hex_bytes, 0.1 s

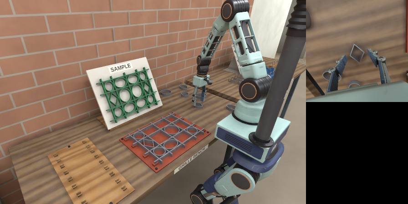R 310 605 1135, 0 100 0, -76 0 -65, 80. Base. Camera 650, 0 48 88, 100 0 0

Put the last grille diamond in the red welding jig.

8037FF8258008008006C5800800800
